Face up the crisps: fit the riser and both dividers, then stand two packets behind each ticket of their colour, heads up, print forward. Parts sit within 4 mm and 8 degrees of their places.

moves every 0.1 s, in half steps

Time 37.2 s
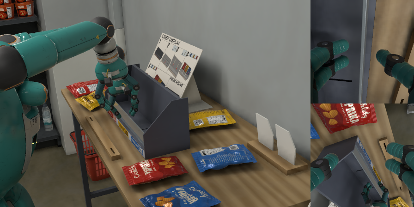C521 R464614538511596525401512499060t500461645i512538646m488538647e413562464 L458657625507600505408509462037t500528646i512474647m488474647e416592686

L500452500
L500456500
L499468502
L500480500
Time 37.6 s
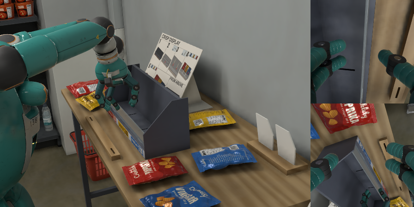C521 R464614538511596525401512499060t500461645i512538646m488538647e413562464 L458648626507600505408509462040t500529645i512472647m488472647e416588686

L500494500
hold
hold
L494492513501486498500t500504500i500496500m500496500
L488480531501470496500t500510500i500490500m500490500
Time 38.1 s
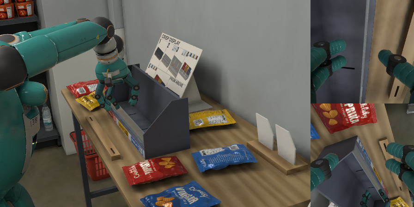C521 R464614538511596525401512499060t500461645i512538646m488538647e413562464 L458647627507600506410509458042t500530645i512471647m488471647e415587687

L480470548498456493500
L476464560498446493500
L471456572497434490500
L471450579496426489500
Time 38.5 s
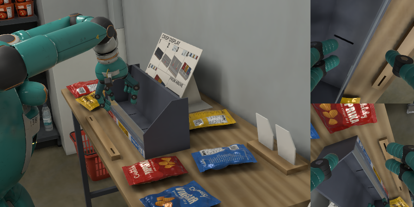C521 R464614538511596525401512499060t500461645i512538646m488538647e413562464 L453639639511599508434513426059t500539645i512462647m488462647e406582696

L467448584494424488500
L467448584494424488500e423464546
L467448584494422488500e418462542
Re499494502 L467448581492424488500e416468535
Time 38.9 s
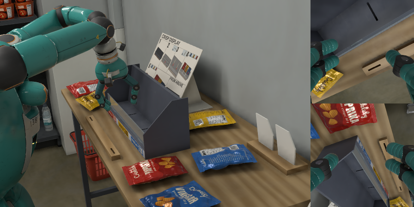C521 R464614538511596525401512499060t500461645i512538646m488538647e413562464 L445628657515598511486513402060t500539645i512462647m488462647e388574707

L468448582490424487500e415474530
L468448582491424485500e413476526
L467450584491424485500e417480518
L468450579491428485500e419480512
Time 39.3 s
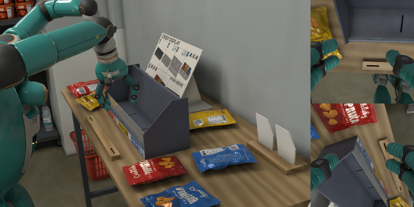C521 R464614538511596525401512499060t500461645i512538646m488538647e413561464 L438616675519597514543504410060t500539645i512462647m488462647e369569713

L474454571491434485500
L477462561492444488500
L483470548493458492500
L488478534495470493500
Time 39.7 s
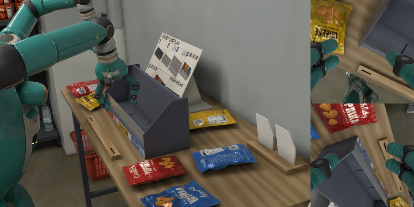C521 R464614538511596525401512499060t500461645i512538646m488538647e413561464 L432608688522596516576494435060t500539645i512462647m488462647e356566714

L494490518498484496500
hold
L500500500
hold
hold
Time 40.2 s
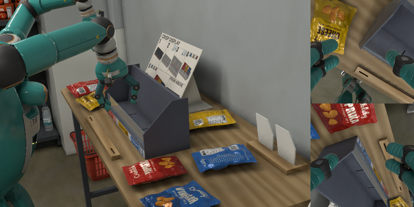C521 R464614538511596525401512499060t500461645i512538646m488538647e413561464 L431606691522596517580492441060t500539645i512462647m488462647e354566714

B502498505
B504493513
B508488522
B511484531
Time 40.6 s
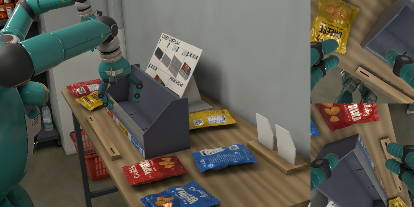C521 R467614540510596525401512496060t500461645i512538646m488538647e419561464 L429606692522596517582492444060t500539645i512462647m488462647e351566712

B514479539
B517475547
B520472553
B522470559
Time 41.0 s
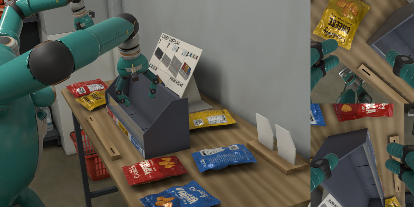C521 R480614548507596526402512482060t500461645i512538646m488538647e442561466 L421606692519596520589491456060t500539645i512462647m488462647e341566702

B524468563
B525466567
B526465570
B526465570
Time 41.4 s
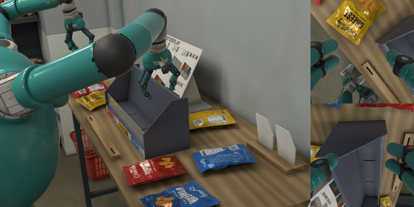C521 R496614562501596527408512463060t500461645i512538646m488538647e476561474 L410606691515596524596492474060t500539645i512462647m488462647e329566685

B526465569
B526465569
B525466566
B523469561
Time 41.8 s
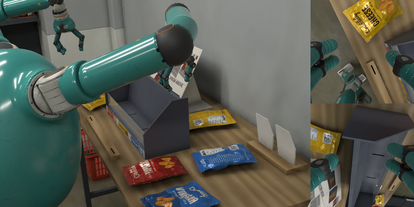C521 R509614579496596527417511445060t500461645i512538646m488538647e507561489 L399606688510596526599492494060t500539645i512462647m488462647e321566665

B521471557
B518474551
B515478543
B513481536
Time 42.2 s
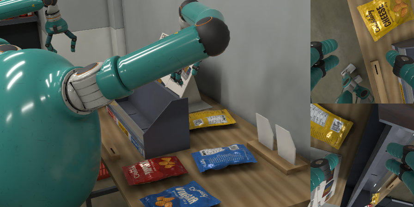C521 R517614594492596526427511433060t500461645i512538646m488538647e529561505 L390606685505596527599492510060t500539645i512462647m488462647e317566650

B510486528
B507490519
B503495509
hold
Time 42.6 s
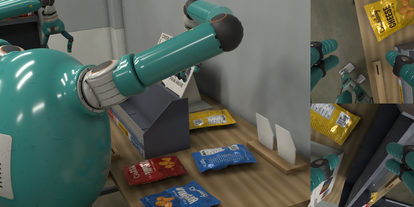C521 R520614600490596525431511428060t500461645i512538646m488538647e537561512 L388606683503596528598492516060t500539645i512462647m488462647e316566644

hold
hold
hold
hold
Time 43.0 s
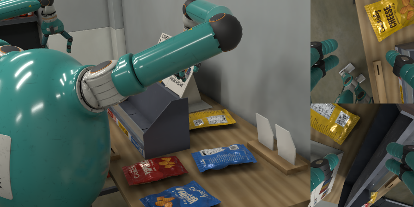C521 R519614600490596525431512429060t500461645i512538646m488538647e536561511 L387606683504596528598492516060t500539645i512462647m488462647e316566644

hold
hold
R517504491497504500500t500505500i500495500m500495500
R541510481494508501500t500506500i500496500
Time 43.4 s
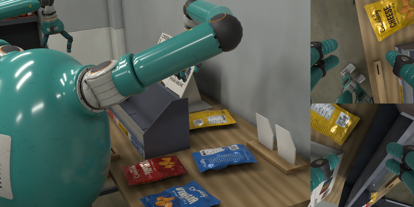C521 R520614599490596524430511429058t500462645i512537646m488537647e536561511 L387606683504596528598492516060t500539645i512462647m488462647e316566644

R564516471490512503500t500503500i500497500m500497500
R579520465488514503500t500506499i500495499m500495499
R592522461486518502500t500501500i500498500m500499500
R603524454486520502500e501508486
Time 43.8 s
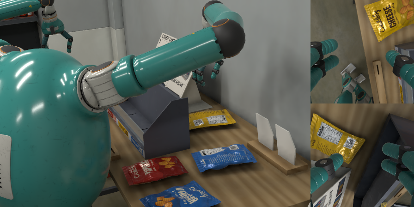C521 R534618593491598518424505435048t500467645i512533646m488532646e537564507 L387606683504596528598492516060t500539645i512462647m488462647e316566644

R607526452484522500500e502508491
R607524452484522500500e503508502
R608528453483522499500t500499500
R604522455484520498500
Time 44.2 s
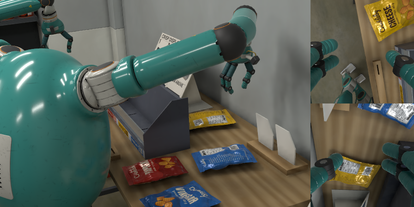C521 R560624581492599507414497450049t500466645i512533646m488533647e538566507 L387606683504596528598492516060t500539645i512462647m488462647e316566644

R595526458487518497500
R581520465490516497500
R562514473490512497500
R543512481491510498500
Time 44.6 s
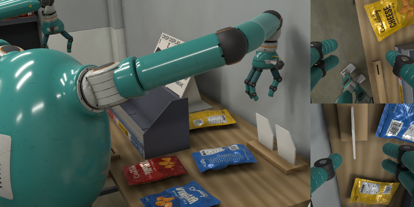C521 R578628573493600499408493461050t500466645i512533646m488533647e539570512 L387606683504596528598492516060t500539645i512462647m488462647e316566644

R523506490
hold
hold
hold
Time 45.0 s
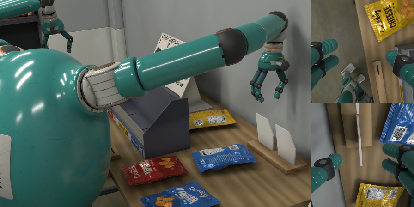C521 R581629571493600497407493463050t500466645i512533646m488533647e540571514 L387606683504596528598492516060t500539645i512462647m488462647e316566644

R499518502t500505500i500495500m500495500
R498538503e501506498
R496554505t500505500i500495500m500495500e501510498
R497556508t500505500i500495500m500494500
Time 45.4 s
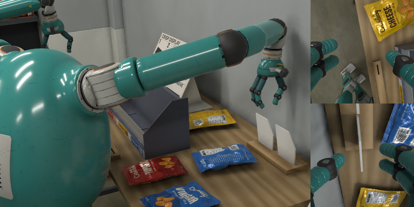C521 R581636572494600497407493463041t500470645i512528646m488529647e540572514 L387606683504596528598492516060t500539645i512462647m488462647e316566644

R499554504t500505500i500495500m500494500
R498552503t500505500i500495500m500494500
R499548502t500505500i500496500m500494500
R500544500t500505500i500496500m500494500
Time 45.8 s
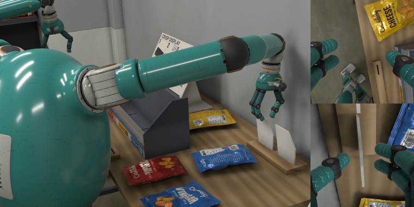C521 R580647573493600497407493463029t500476645i512523646m488522647e541577514 L387606683504596528598492516060t500539645i512462647m488462647e316566644

R500538500t500505500i500496500m500494500
R500534500t500505500i500496500m500494500
R500520500t500505500i500496500m500494500
Rt500505500i500496500m500494500
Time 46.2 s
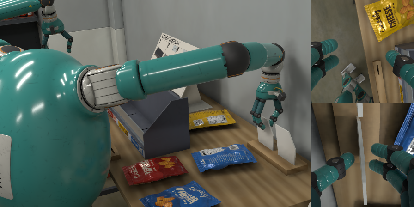C521 R580654573494600497407493463017t500482645i512518646m488515647e542580515 L387606683504596528598492516060t500539645i512462647m488462647e316566644

Rt500505500i500496500m500494500
R500500500t500505500i500496500m500494499
Rt500505500i500496500m500494499
Rt500505500i500496500m500494500
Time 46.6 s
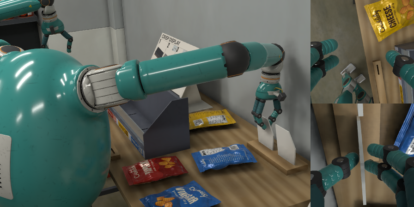C521 R580654573494600497407493463006t500488645i512514646m488508646e542580515 L387606683504596528598492516060t500539645i512462647m488462647e316566644

Rt500505500i500495500
Rt500499500i500495500m500501500
Ri500495500
Ri500495500
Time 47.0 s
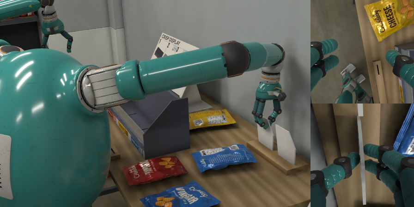C521 R580654573494600497407493463003t500488646i512509647m488508647e542580515 L387606683504596528598492516060t500539645i512462647m488462647e316566644

Rt500502499i500500499m500498499
Rt500510496i500496498m500492497
Rt500518492i500490495m500486494
R500498500t500521489i500485493m500483492
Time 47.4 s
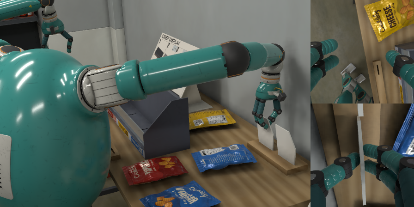C521 R580654573494600497407493463000t500491645i512507646m488507646e542580515 L387606683504596528598492516060t500539645i512462647m488462647e316566644

R500484500
R500466500i500485493m500483492
R500452500e495476496
R500442500e494472498
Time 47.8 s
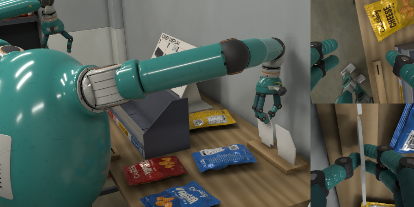C521 R580648573494600497407493463000t500491645i512507646m488506646e541577514 L387606683504596528598492516060t500539645i512462647m488462647e316566644

R497424500500502500500e494470498
R492408504500504500500e491466495
R470404512500512500500e489462494
R446412523500524500500
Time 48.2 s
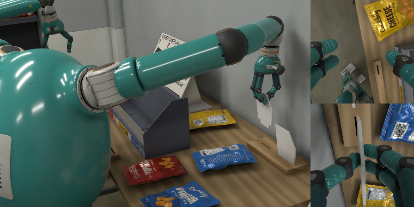C521 R577630574494600498406493467000t500491645i512507646m488506646e539570513 L387606683503596528598492516060t500539645i512462647m488462647e316566644

R419428535498536499500
R400454543498542499500
R392462550498546499500e489470501
R389460550500548500500e489468514
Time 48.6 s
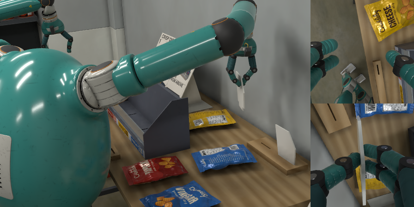C521 R557617583495600500400495496000t500491645i512507646m488506646e537563512 L387606683504596528598492516060t500539645i512462647m488462647e316566644

R390462548500548500500e489472520
R390460548500548500500e487470526
R390462548500548500500e484466536
R390460548502548501500
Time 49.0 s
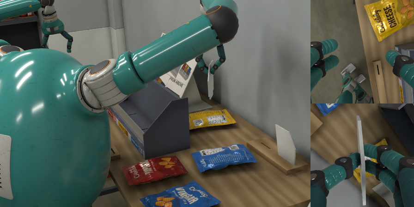C521 R533609593496600502405496531000t500491645i512507646m488506646e534556518 L387606683503596528598492516060t500539645i512462647m488462647e316566644

R390462548502550501500
R390466548500550500500
R389474550502550501500e468462559
R386484550502548501500e462460561
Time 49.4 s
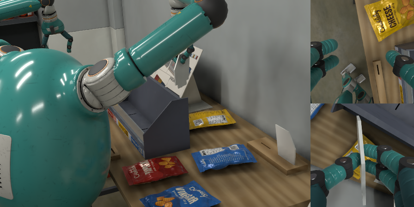C521 R509602604497600504422495563000t500491645i512507646m488506646e529548529 L387606683503596528598492516060t500539645i512462647m488462647e316566644

R386490550502550501500e456462565
R386496550503550502500e452466567
R392516550502548504500e450474570
R401534544502544501500
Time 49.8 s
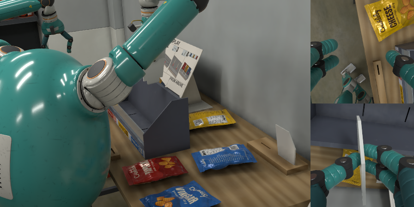C521 R485602615497600506450494586000t500491645i512507646m488506646e518541544 L387607683503596528598492516060t500539645i512462647m488462647e317567644

R436570529502530501500
R472604513502514501500
R495612503t500518490m500483491e512536527
R499598502502502501500e508530522
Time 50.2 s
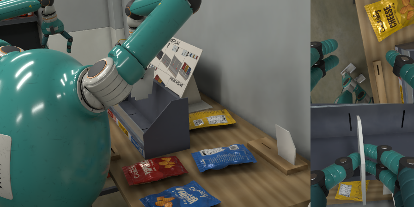C521 R475621619498600506462494592000t500491645i512507646m488506646e516545554 L387606683504596528598492516060t500539645i512462647m488462647e316566644

R500574500e506526518
R500554500e507522513
R502526501
hold
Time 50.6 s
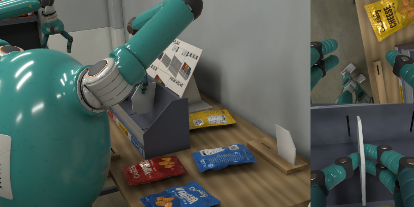C521 R475633619498600506463493593000t500491645i512507646m488506646e517550557 L387606683503596528598492516060t500539645i512462647m488462647e316566644

R500500500
hold
hold
hold
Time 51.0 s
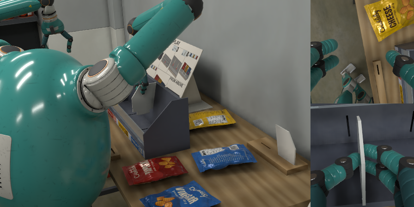C521 R475633619498600507463493593000t500491645i512507646m488506646e517550557 L387606683504596528598492516060t500539645i512462647m488462647e316566644

R502506484502498501500
R502512468502496501500
R503522467502496501500
R500530477
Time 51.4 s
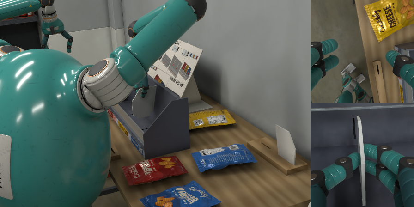C521 R476636614497600508461492592000t500491645i512507646m488506646e519550554 L387606683504596528598492516060t500539645i512462647m488462647e316566644

R499536489500498500500
R498538496
R498532499
R498524499e495504509
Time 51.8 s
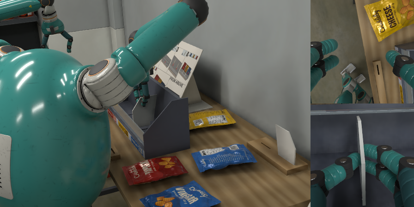C521 R475644613497600508460492591000t500491645i512507646m488506646e520554556 L387606683504596528598492516060t500539645i512462647m488462647e316566644

R500516500
R500512500
R500512500
R500510500
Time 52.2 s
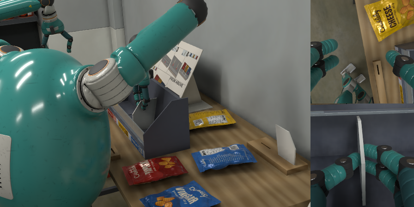C521 R475647613497600508460492591000t500491645i512507646m488506646e520554557 L387606683504596528598492516060t500539645i512462647m488462647e316566644

R500512500
R500514500
R500516500
R500514500
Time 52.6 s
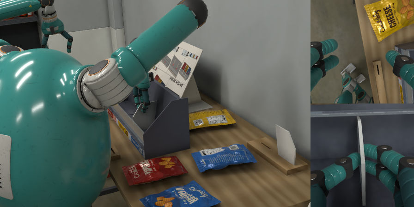C521 R475650613497600508460492591000t500491645i512507646m488506646e520556558 L387606683504596528598492516060t500539645i512462647m488462647e316566644

R500510500
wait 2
Rt500517491m500482491
Rt500513494i500488495m500487494
R500504500t500505498i500496498m500495498
R501502498t500499500i500501500m500501500
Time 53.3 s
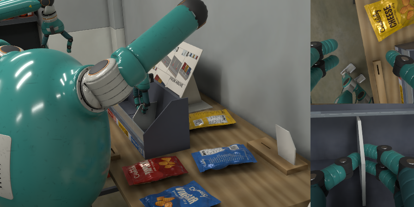C521 R475650613497600508460491591000t500491645i512507646m488506646e520556558 L387606683504596528598492516060t500539645i512462647m488462647e316566644

Rt500498500i500502500m500502500
Rt500497500i500503500m500503500
Rt500496500i500504500m500504500
R500498500t500487500i500513500m500514500
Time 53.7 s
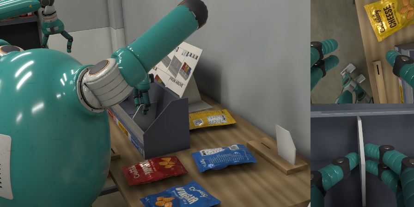C521 R475651613497600508460492591005t500487645i512510646m488510646e520556558 L387606683504596528598492516060t500539645i512462647m488462647e316566644

R500484500t500484500i500517500m500518500
R499466502
R500452500t500493500m500509500
R500448500
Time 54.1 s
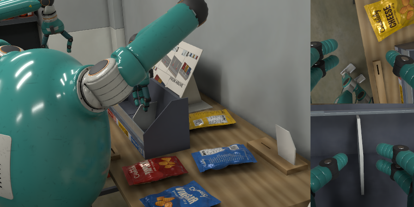C521 R475644613497600508460491591037t500472645i512526646m488526646e520554556 L387606683504596528598492516060t500539645i512462647m488462647e316566644

R500454500e495474483
R500464500
R500480500
hold
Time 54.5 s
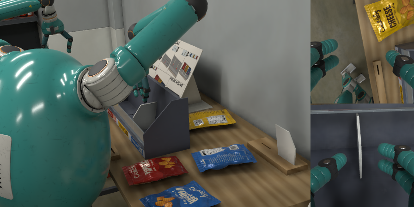C521 R475637613497600508460491591039t500471645i512527646m488528646e519550553 L387606683504596528598492516060t500539645i512462647m488462647e316566644

R500500500
hold
R501498498t500495500i500505500m500505500
R515488491500494500500i500506500
R531472484500488500500
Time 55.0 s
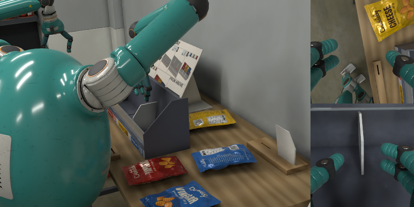C521 R477635612497600508458492590047t500467645i512531646m488531646e520549552 L387606683504596528598492516060t500539645i512462647m488462647e316566644

R548456472498482499500t500498500
R563446463498476499500m500501500
R579446455498470499500e531496415
R589454448498464499500e531504410
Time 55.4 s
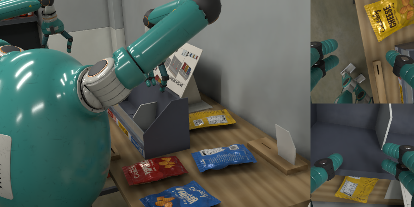C521 R492624603496600507441493580049t500466645i512533646m488533646e527549537 L387606683504596528598492516060t500539645i512462647m488462647e316566644

R597472445498460499500e531516410
R604492442498460499500e528526413
R607502439498460499500
R607504439498458499500
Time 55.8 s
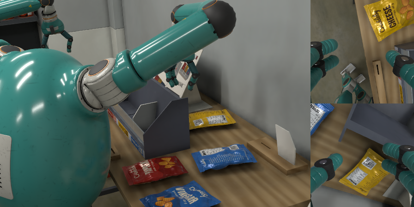C521 R515621590495600505420493559049t500466645i512533646m488533646e533554517 L387606683504596528598492516060t500539645i512462647m488462647e316566644

R607508439497458498500
R606508441498458499500
R606510441498458499500e502520443
R606510441498458499500e499516453
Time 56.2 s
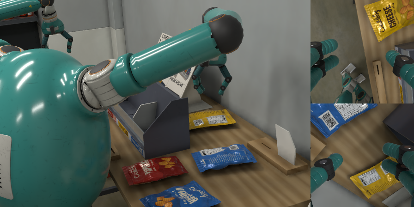C521 R538624577495600502405494532049t500466645i512533646m488533646e535560502 L387606683504596528598492516060t500539645i512462647m488462647e316566644

R606510441498458499500e500514462
R606512441498458499500
R607512442500458500500
R606514441500458500500
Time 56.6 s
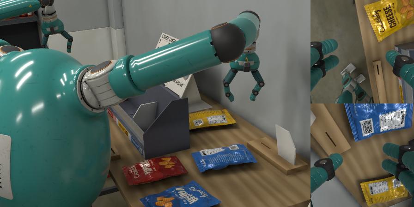C521 R562626564493600500400493502049t500466645i512533646m488533646e535564496 L387606683504596528598492516060t500539645i512462647m488462647e316566644

R606512441500458500500
R604510442500460500500
R594510449500464500500e506508515
R582508455500466500500e507508521
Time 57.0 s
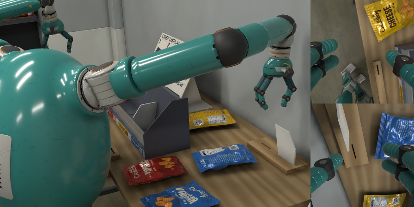C521 R583628552493600498404492474049t500466645i512533646m488533646e536567497 L387606683504596528598492516060t500539645i512462647m488462647e316566644

R562504467500474497500e507504521
R544504476500482497500e506504518
R524502489e504504511
hold
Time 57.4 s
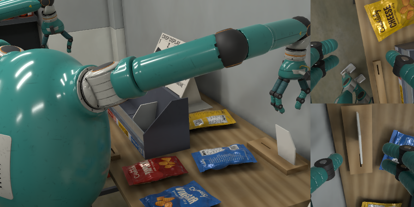C521 R591629547493600498407493463049t500466645i512533646m488533646e538568501 L387606683504596528598492516060t500539645i512462647m488462647e316566644

hold
R499502502500498500500
hold
R500500500500500500500
R500502500t500504500i500497500m500496500
